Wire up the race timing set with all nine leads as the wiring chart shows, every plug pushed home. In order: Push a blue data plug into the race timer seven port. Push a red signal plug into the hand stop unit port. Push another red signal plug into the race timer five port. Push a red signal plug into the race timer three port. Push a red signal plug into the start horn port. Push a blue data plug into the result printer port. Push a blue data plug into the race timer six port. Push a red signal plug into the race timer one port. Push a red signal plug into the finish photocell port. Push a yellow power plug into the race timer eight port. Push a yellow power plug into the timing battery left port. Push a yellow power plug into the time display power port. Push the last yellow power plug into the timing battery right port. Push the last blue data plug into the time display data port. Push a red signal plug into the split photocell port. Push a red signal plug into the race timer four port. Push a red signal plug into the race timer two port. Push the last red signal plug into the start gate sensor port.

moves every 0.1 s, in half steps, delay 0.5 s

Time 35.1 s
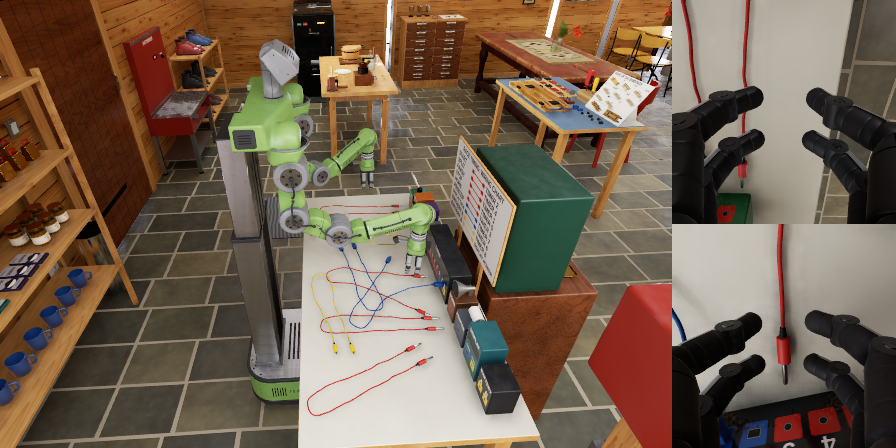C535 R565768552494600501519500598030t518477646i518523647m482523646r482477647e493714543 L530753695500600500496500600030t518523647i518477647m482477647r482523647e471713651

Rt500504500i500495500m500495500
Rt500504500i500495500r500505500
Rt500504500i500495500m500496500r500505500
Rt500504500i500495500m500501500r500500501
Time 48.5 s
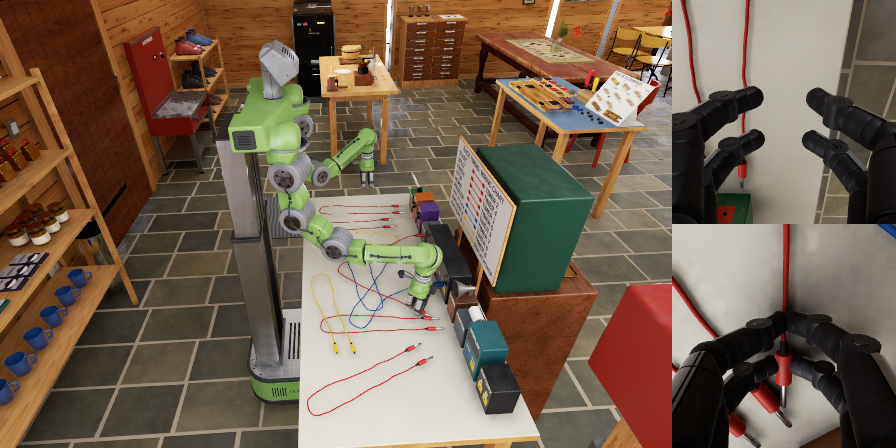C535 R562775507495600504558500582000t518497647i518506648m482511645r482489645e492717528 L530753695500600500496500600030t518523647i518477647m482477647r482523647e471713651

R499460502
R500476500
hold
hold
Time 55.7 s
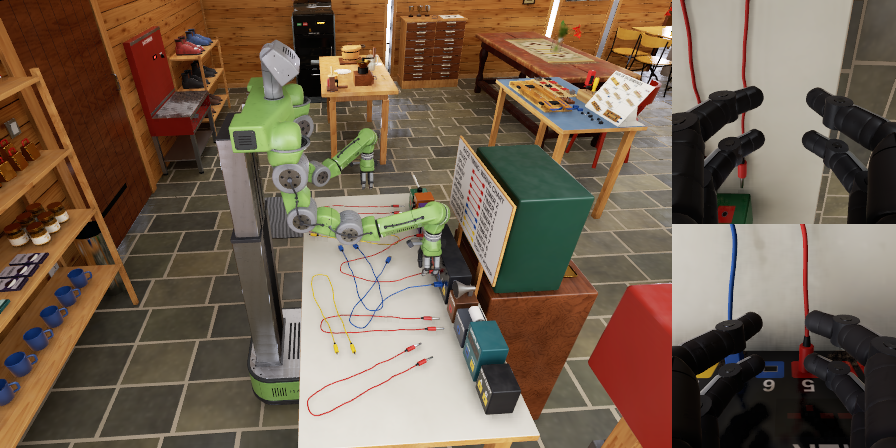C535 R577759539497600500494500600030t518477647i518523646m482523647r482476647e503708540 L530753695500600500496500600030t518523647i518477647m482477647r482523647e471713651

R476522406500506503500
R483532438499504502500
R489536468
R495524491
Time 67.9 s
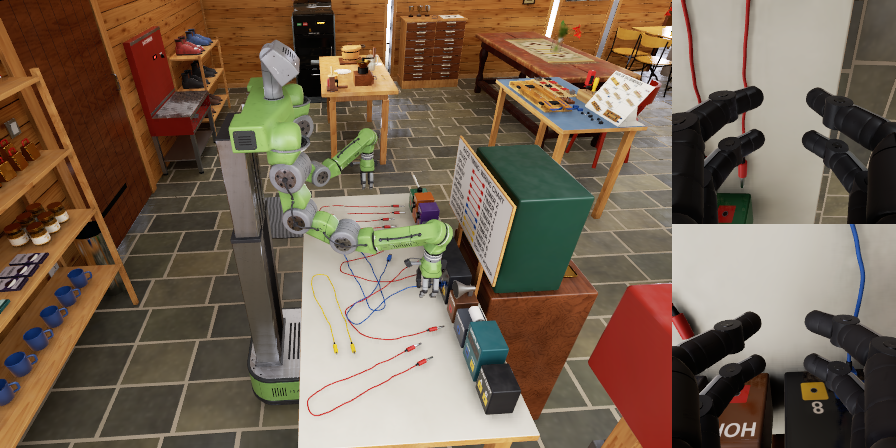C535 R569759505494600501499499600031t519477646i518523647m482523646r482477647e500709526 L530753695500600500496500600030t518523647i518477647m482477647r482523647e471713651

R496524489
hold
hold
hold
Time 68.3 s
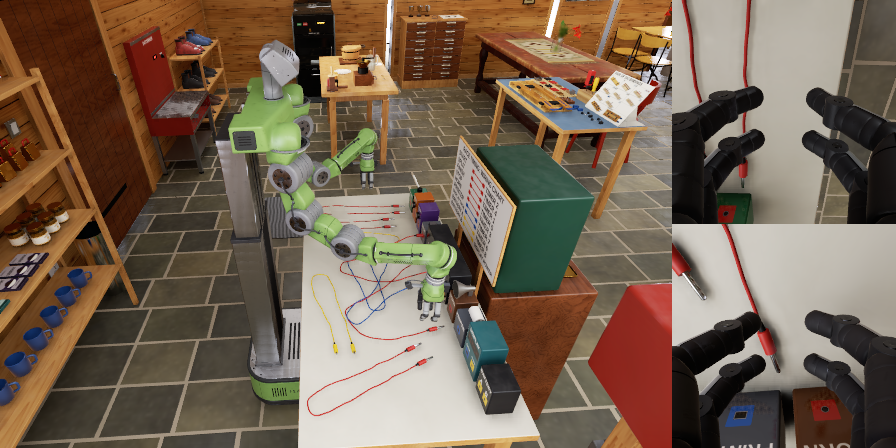C535 R567763485493600501502499600031t519477646i518523647m482523646r482477647e501708518 L530753694500600500496500600030t518523647i518477647m482477647r482523647e471713651

hold
hold
hold
R499498502
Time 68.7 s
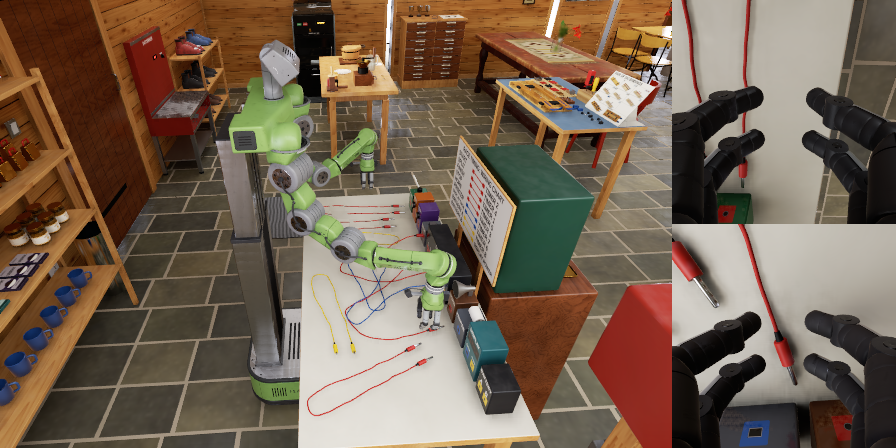C535 R566766483493600500502500600031t519477646i518523647m482523646r482477647e501709517 L530753695500600500496500600030t518523647i518477647m482477647r482523647e471713651

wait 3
R502510494500484500500
R504520488502466501500
R504528488502460501500
R502526494500466500500
R498516499500480500500
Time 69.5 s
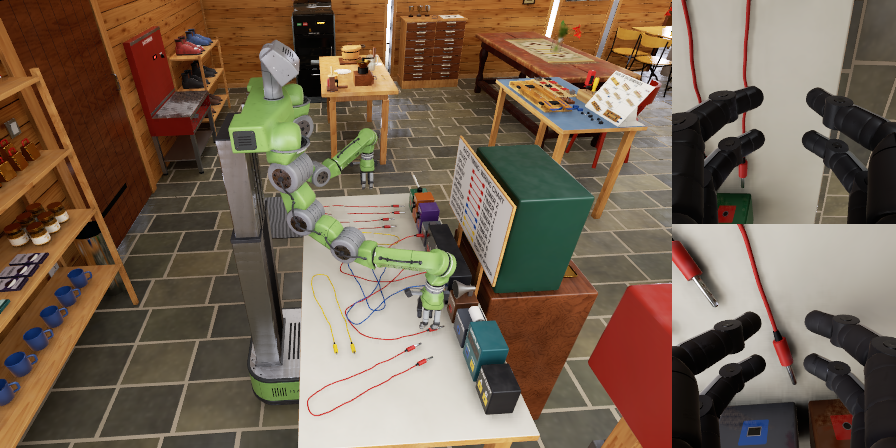C535 R566766484493600500502500600031t519477646i518523647m482523646r482477647e501709517 L530753695500600500496500600030t518523647i518477647m482477647r482523647e471713651

R497504500
R497498500498498499500
hold
hold
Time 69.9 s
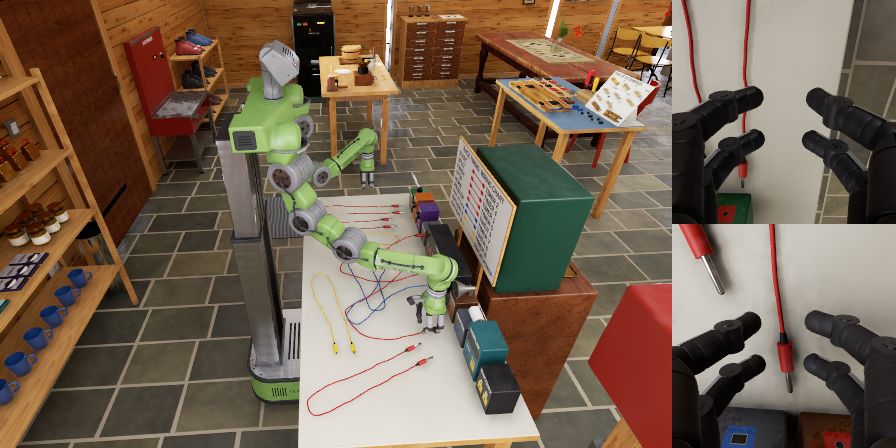C535 R568771482493600499481499598031t519477646i518523647m482523646r482477647e503709516 L530753694500600500496500600030t518523647i518477647m482477647r482523647e471713651

R500510500t500502500i500497500m500498500r500503500
R500522500t500505500i500495500m500495500r500505500
R497522500r500505500
R497514500t500505500i500495500m500495500r500505500
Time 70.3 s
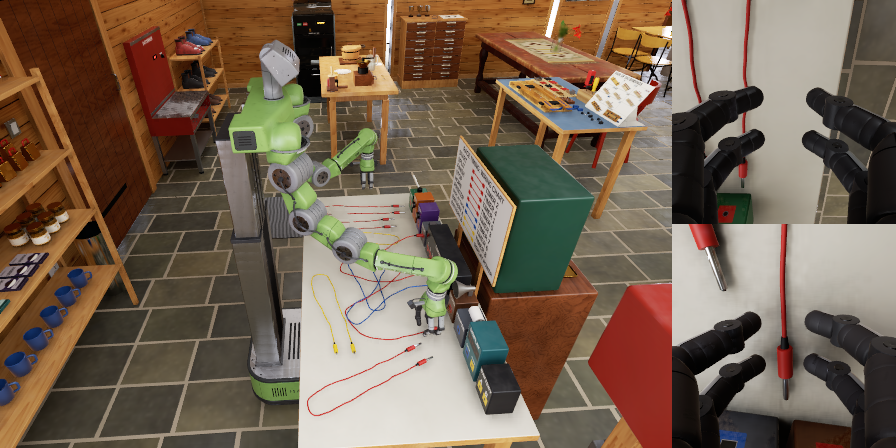C535 R568772482493600498474500597031t519477646i518523647m482523646r482477647e502710517 L530753695500600500496500600030t518523647i518477647m482477647r482523647e471713651

Rt500505500i500495500m500496500r500505500
Rt500505500i500495500m500496500
Rt500505500i500495500m500496500r500505500
Rt500505500i500495500m500496500r500505500
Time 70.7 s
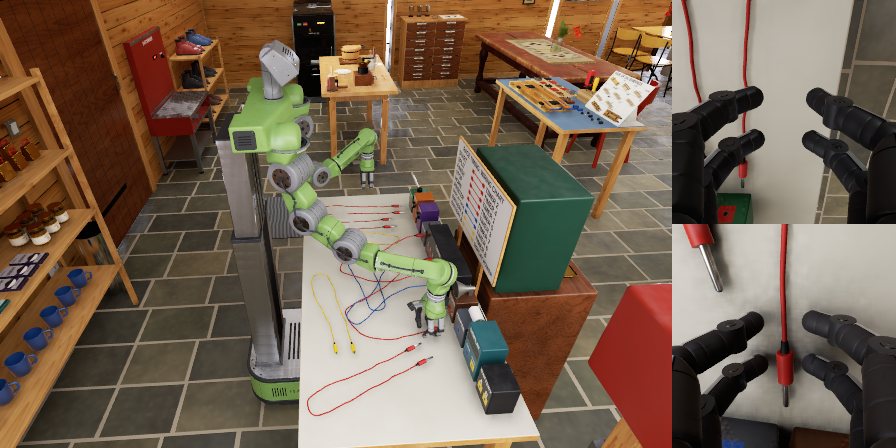C535 R568775481493600498474500597025t519480646i518520647m482521646r482480646e503710517 L530753694500600500496500600030t518523647i518477647m482477647r482523647e471713651

Rt500505500i500495500
Rt500505500i500495500m500496500r500504500
Rt500505500i500495500m500496500r500504500
Rt500505500i500495500r500504500
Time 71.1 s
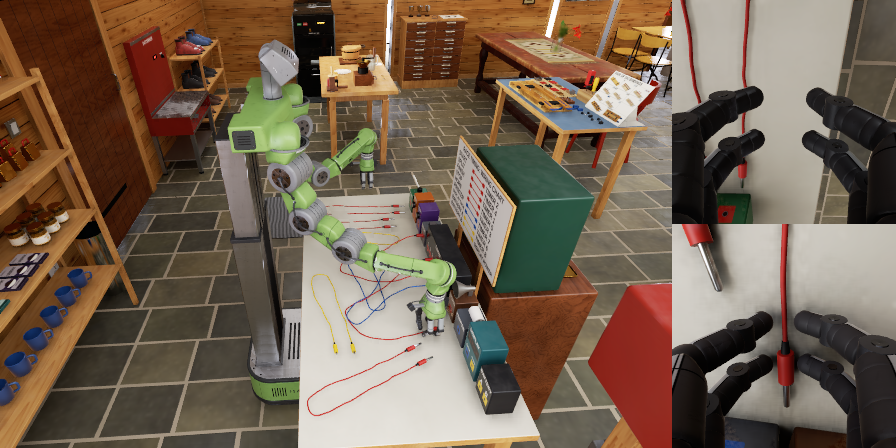C535 R568775481494600498474501597013t519486646i518515647m482518646r482483646e503710516 L530753695500600500496500600030t518523647i518477647m482477647r482523647e471713651

Ri500496500m500496500r500504500
Rt500504498i500493497m500494498r500507498
Rt500517490i500474485m500474488r500526487
Rt500529481i500459469m500459474r500541473
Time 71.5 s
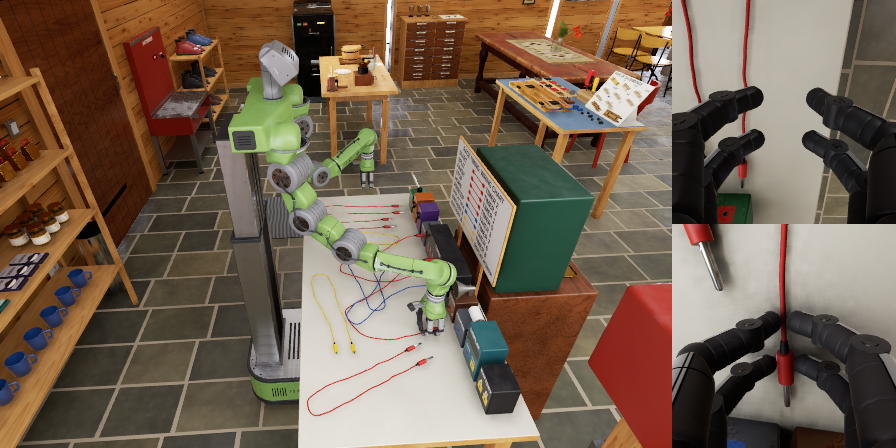C535 R568775481494600498474501597002t519492646i518509647m482515646r482486646e503710516 L530753695500600500496500600030t518523647i518477647m482477647r482523647e471713651

Rt500533476i500454461m500454466r500546465
hold
Rm500456467r500545466
Ri500455461
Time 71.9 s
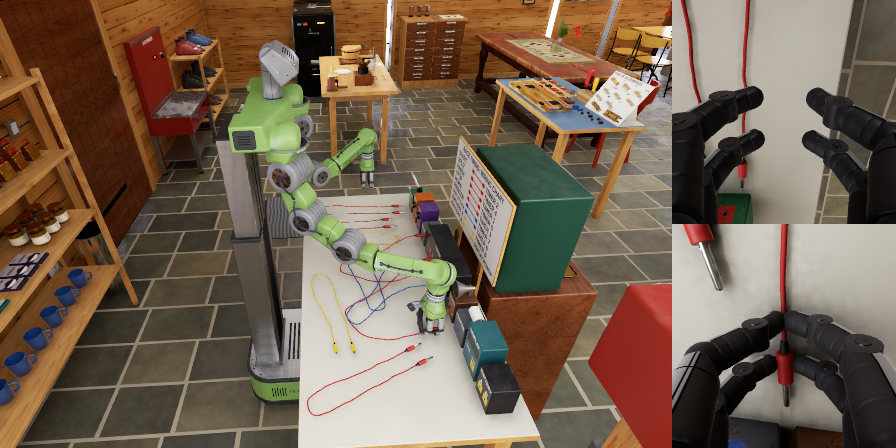C535 R568775481494600498474501597000t519495647i518506647m482513646r482487646e503710517 L530753695500600500496500600030t518523647i518477647m482477647r482523647e471713651

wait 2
R494500501
R494488501
R497464500
R497436507500504500500
R491424534501518498500
R490430561501530496500e481490526 Le502502501
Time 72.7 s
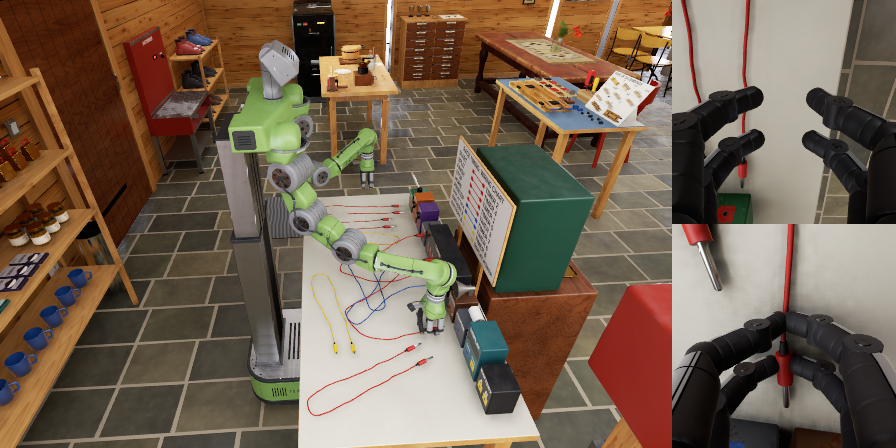C535 R568775482494600498474500597000t519497645i518506646m482511645r482489645e503710517 L530753695500600500496500600030t518523647i518477647m482477647r482523647e471713651

R497470574501530496500
R508512570503522497500
R515540545503512500500
R521538519
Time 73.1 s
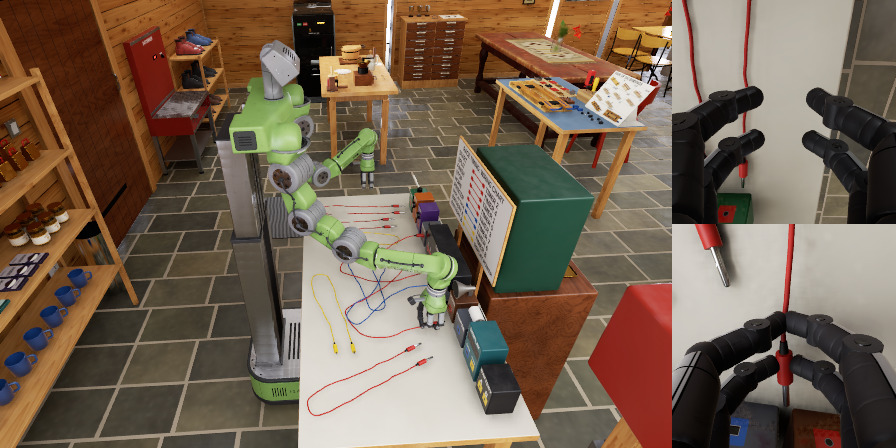C535 R568767482494600498477500597000t519497645i518506646m482511645r482489645e502709517 L530753694500600500496500600030t518523647i518477647m482477647r482523647e471713651

R515524504
hold
R497498500
hold
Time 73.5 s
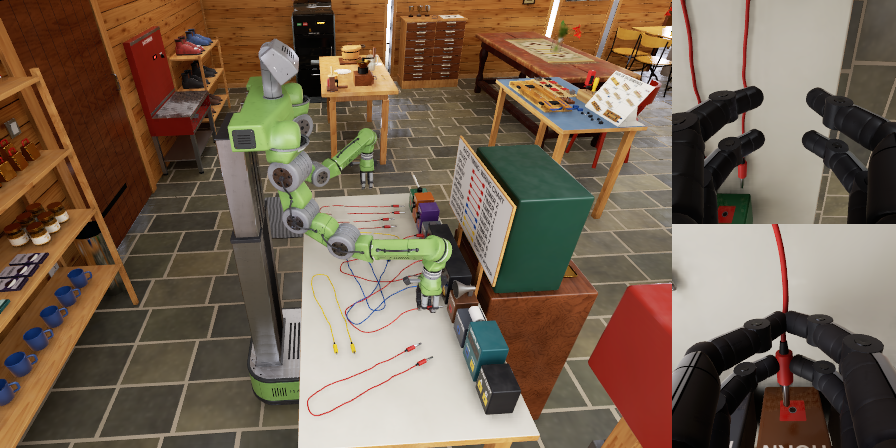C535 R569764497496600500495500600000t519497645i518506646m482511645r482489645e499711523 L530753695500600500496500600030t518523647i518477647m482477647r482523647e471713651

hold
hold
hold
R513500500499504494500e506512499
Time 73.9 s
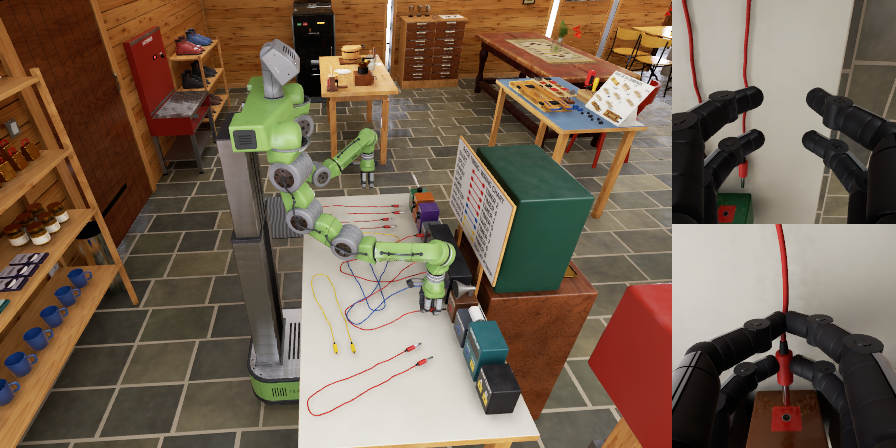C535 R571767498496600500496499600000t519497645i518506646m482511645r482489645e501711523 L531753694500600500496500600030t518523647i518477647m482477647r482523647e471713651

R523502500499506489500
R520500501
R514498501
R510500500
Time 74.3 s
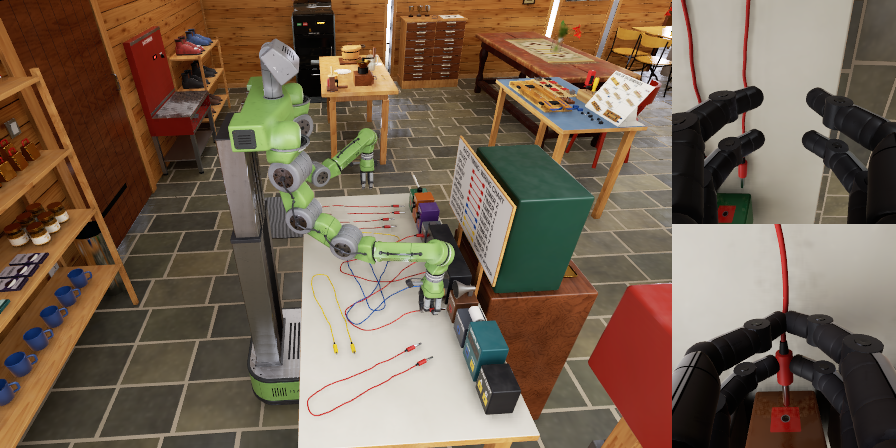C535 R570767498496600500496499600000t519497645i518506647m482511645r482489645e500711523 L530753695500600500496500600030t518523647i518477647m482477647r482523647e471713651

R510498500
hold
hold
hold
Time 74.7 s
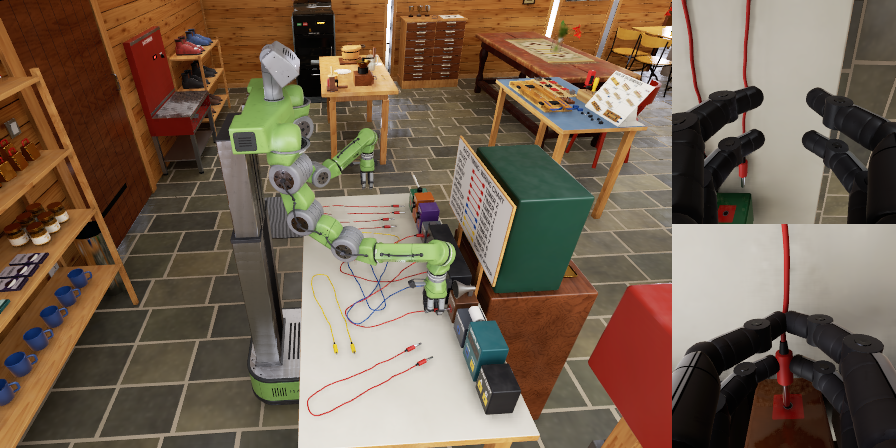C535 R575768498501600500498500600000t519497645i518506647m482511645r482489645e501713523 L530753694500600500496500600030t518523647i518477647m482477647r482523647e471714651

hold
R507500501
R517500501
R523498500
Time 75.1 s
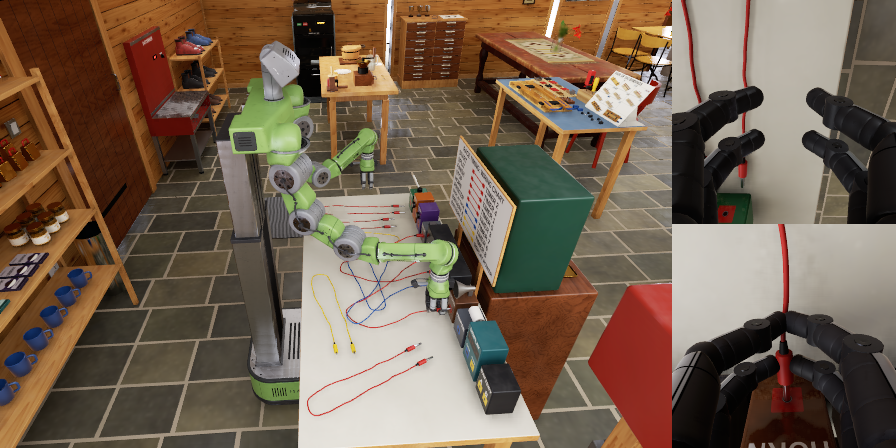C535 R576768498501600500498500600000t519497645i518506647m482511645r482489645e503712523 L530753695500600500496500600030t518523647i518477647m482477647r482523647e471714651

R528496500
R530498501
R526498500
R527500499
R523498500
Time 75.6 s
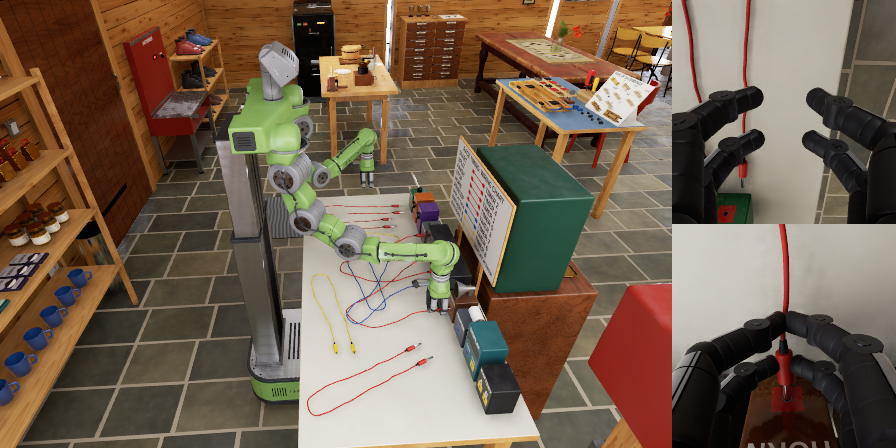C535 R577768498501600500499500600000t519497645i518506647m482511645r482489645e504711523 L530753695500600500496500600030t518523647i518477647m482477647r482523647e471714651

R521498499
R521498499
hold
R521498499
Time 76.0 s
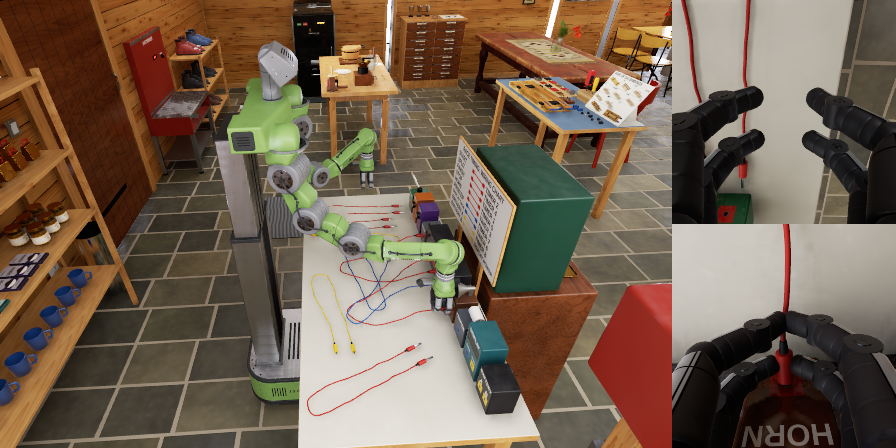C535 R581767498501600500499500600000t519497645i518506647m482511645r482489645e508709522 L530753695500600500496500600030t518523647i518477647m482477647r482523647e471714651

hold
hold
R507498498
R496498499
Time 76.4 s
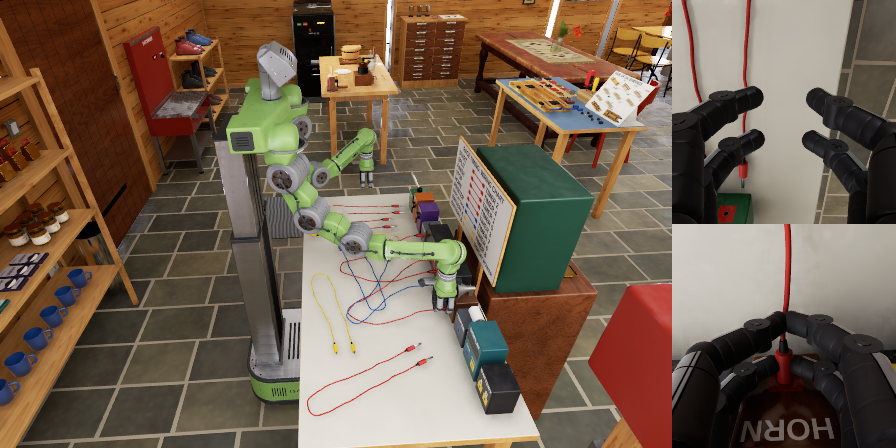C535 R582767498500600500499500600000t519497645i518506647m482511645r482489645e510708522 L529753695500600500496500600030t518523647i518477647m482477647r482523647e471714651

R496498499
R497498500
R497498500
hold
Rt500530478i500455462r500544467
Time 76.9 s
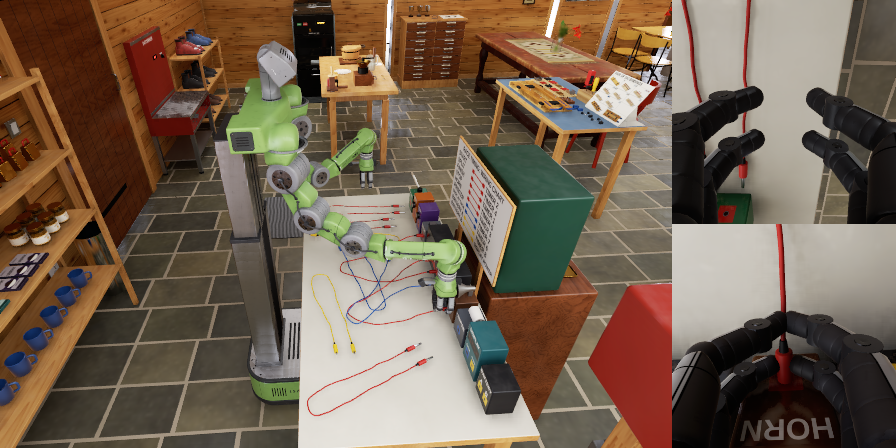C535 R582767498500600500498500600000t519497645i518506646m482511645r482489645e509708522 L530753695500600500496500600030t518523647i518477647m482477647r482523647e471714651

Rt500520486i500466475m500467479r500534478
Rt500498497i500493493m500490494r500510494
Rt500482501i500514500m500509501r500490501
Rt500480502i500518501m500512501r500487501
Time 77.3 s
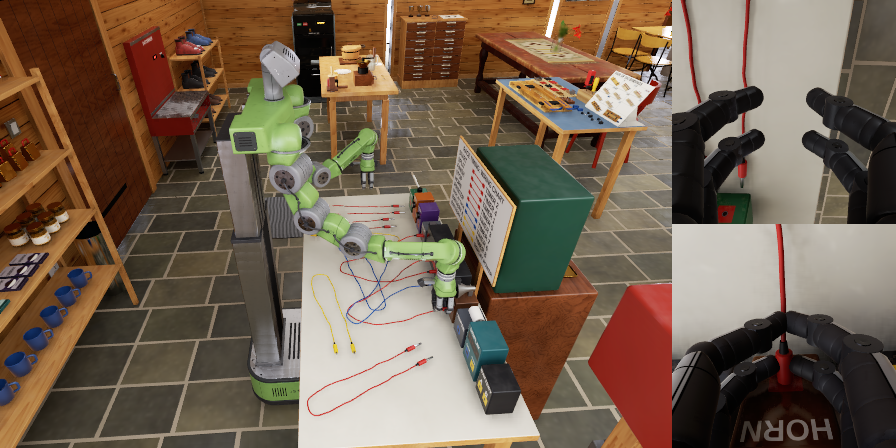C535 R582767498501600500498500600000t519497645i518506646m482511645r482489645e508709522 L530753695500600500496500600030t518523647i518477647m482477647r482523647e471714651

Rt500485503m500513502r500486502
Ri500509501m500508501r500492501
Rm500502500r500498500
Rr500501500
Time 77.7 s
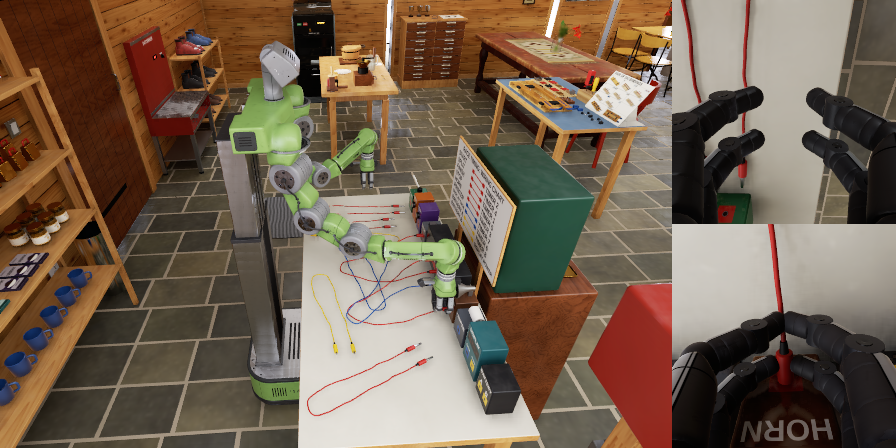C535 R582767498501600500498500600000t519494644i518505645m482512645r482488645e508709522 L530753695500600500496500600030t518523647i518477647m482477647r482523647e471714651

Rm500499500
hold
R497496500
hold
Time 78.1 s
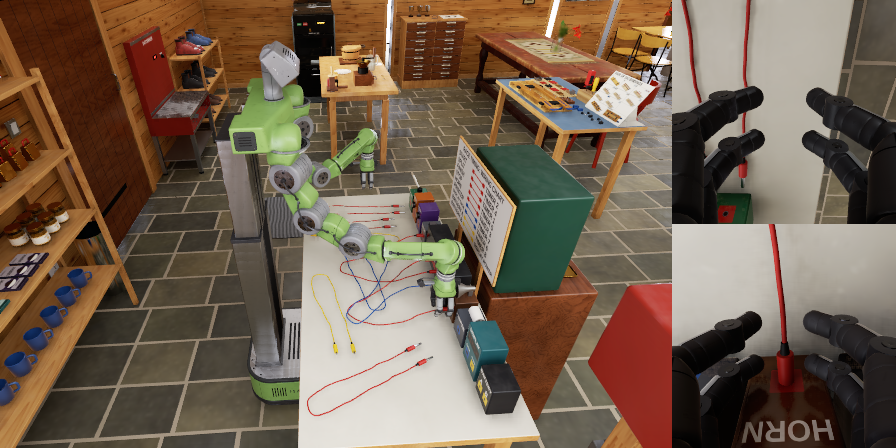C535 R582767498501600500498500600030t519477647i518523646m482524646r482476647e508709522 L530753695500600500496500600030t518523647i518477647m482477647r482523647e471714651

R497492500
R497486500
R489468507
R478454521500498500500
R461458558500486500500
R446470595500472500500
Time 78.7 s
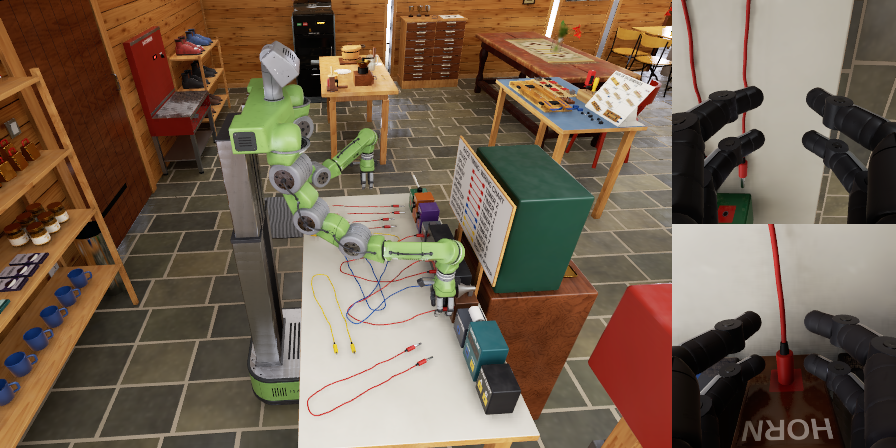C535 R582767498501600500498500600030t519477647i518523646m482523647r482477647e508709522 L530753695500600500496500600030t518523647i518477647m482477647r482523647e471714651

R437486619500456503500
R438498625500444503500
R442504623500436503500
R444506617500434503500
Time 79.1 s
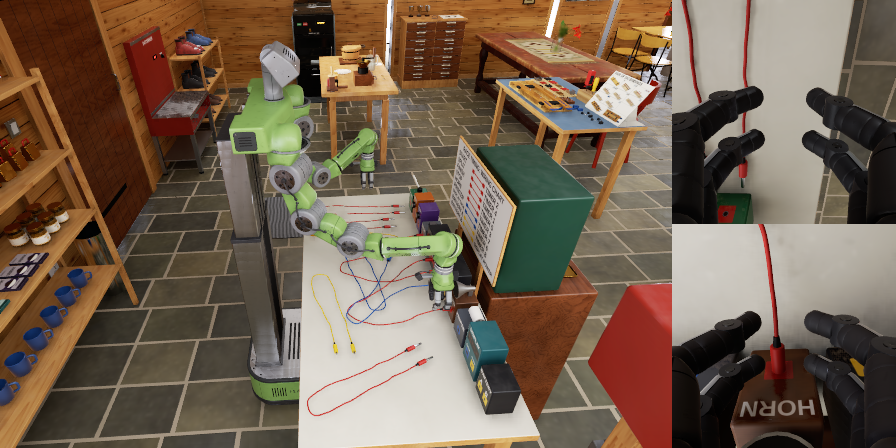C535 R579760501502600500497500600030t519477647i518523646m482523647r482477647e506709523 L530753694500600500496500600030t518523647i518477647m482477647r482523647e471714651

R445504613500432503500
R445504613500432503500
R444504617500434503500
R443508619500436503500
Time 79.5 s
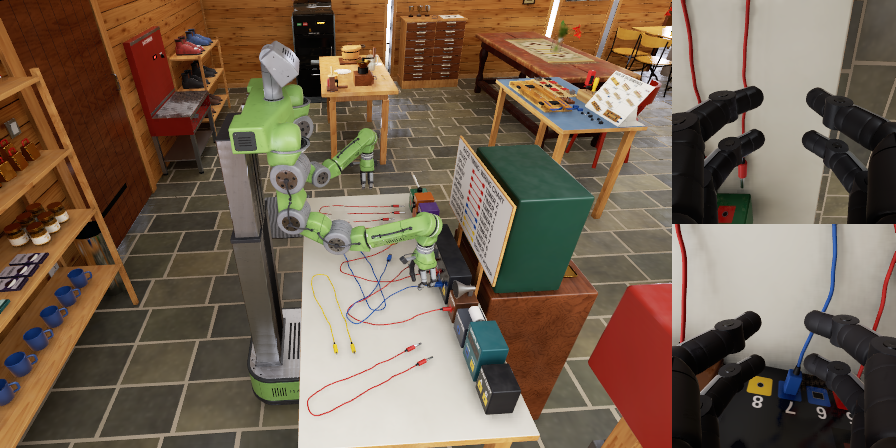C535 R566758528501600499459501591030t519477647i518523646m482523647r482477647e490714536 L530753695500600500496500600030t518523647i518477647m482477647r482523647e471714651

R446512608500448503500
R453520593499460502500
R469532565500476500500
R482538535502488501500
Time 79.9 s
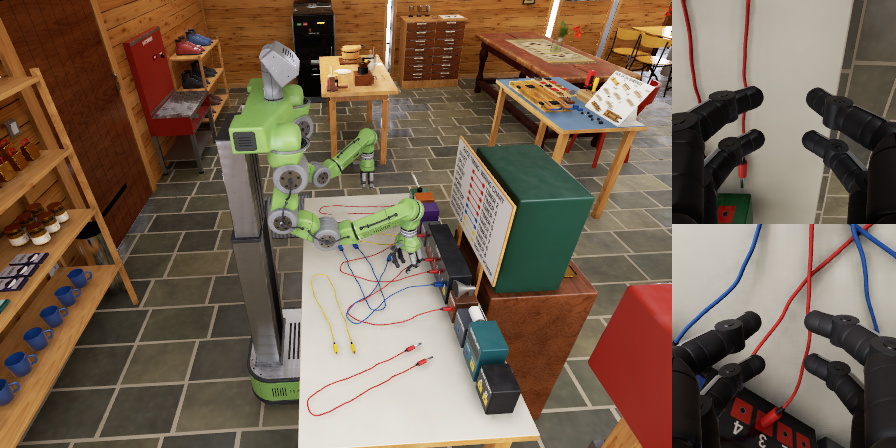C535 R556758549501600499425501566030t519477647i518523646m482523647r482477647e483715541 L530753695500600500496500600030t518523647i518477647m482477647r482523647e471714651

R493528512
hold
hold
R497498497501500498500
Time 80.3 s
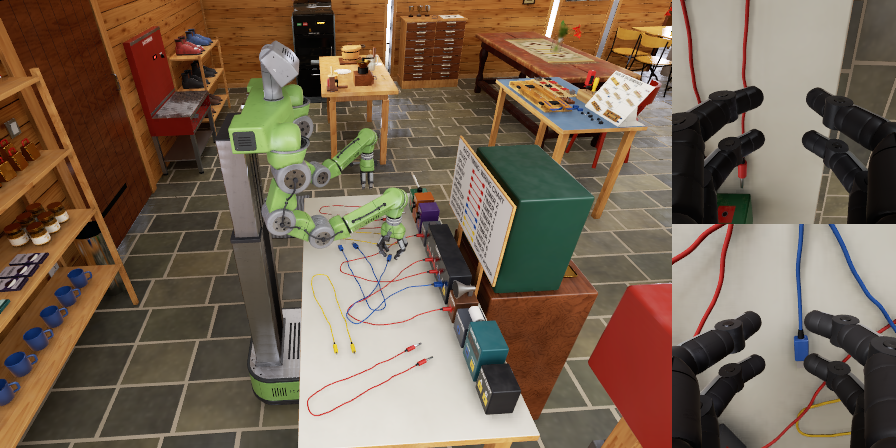C535 R546762570500600497407501537030t519477647i518523646m482523647r482477647e476716546 L530753695500600500496500600030t518523647i518477647m482477647r482523647e471714651

hold
hold
hold
hold
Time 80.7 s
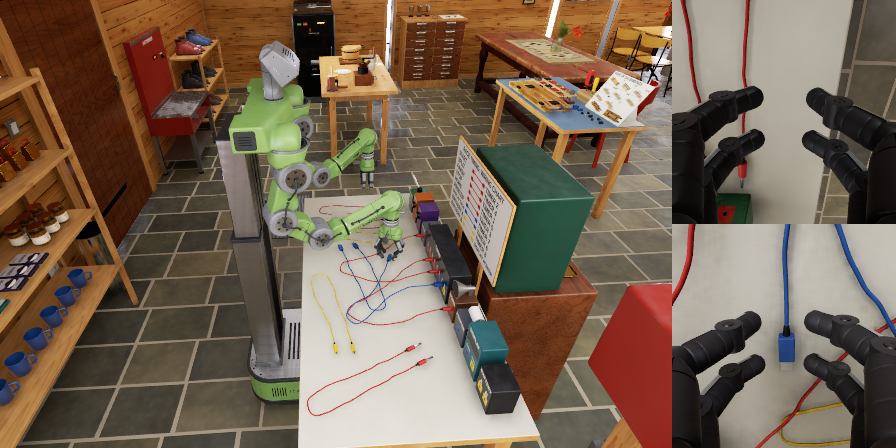C535 R545766573499600498406500534030t519477647i518523646m482523647r482477647e475718547 L530753695500600500496500600030t518523647i518477647m482477647r482523647e471714651

hold
R500500497
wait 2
R498498499
hold
R497508500t500506500i500495500m500495500r500505500
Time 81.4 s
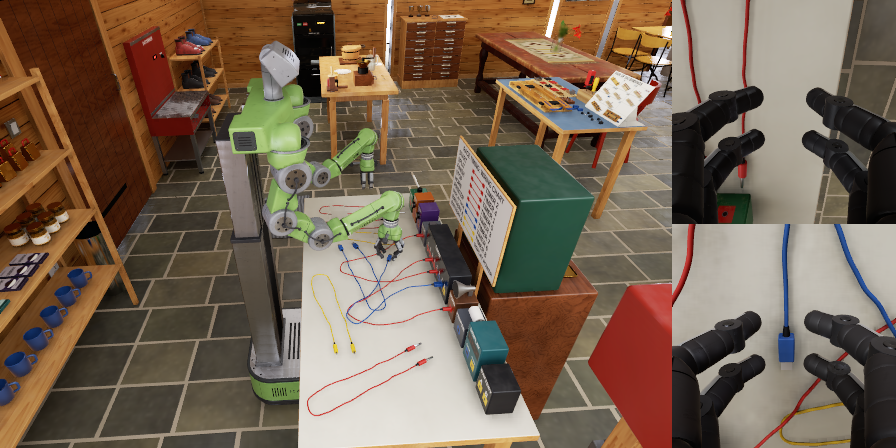C535 R545767573500600498406501534030t519477647i518523646m482523647r482477647e475719546 L530753695500600500496500600030t518523647i518477647m482477647r482523647e471714651

R495526503500502500500
R492536504t500506500m500495500r500505500
R494534501t500506500i500495500m500495500r500505500
R497524500502500501500t500506500i500495500m500495500r500505500
R498516499t500506500m500495500r500505500
R498508499500500500500t500506500i500495500m500495500r500506500
Rt500506500i500495500m500499500r500501500
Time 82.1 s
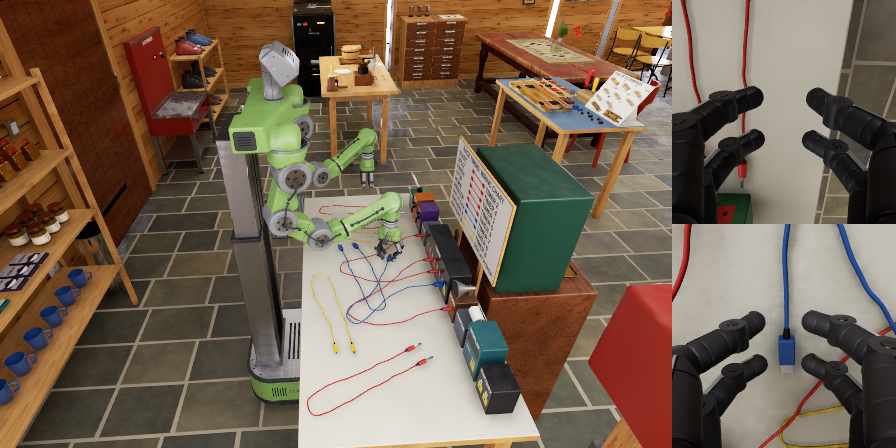C535 R545770574500600498406500535022t519482647i518519646m482519647r482480647e474720546 L530753695500600500496500600030t518523647i518477647m482477647r482523647e471714651

Rt500506499i500495500m500500499
Ri500495500m500500499
Rt500506500i500495500
Ri500495500
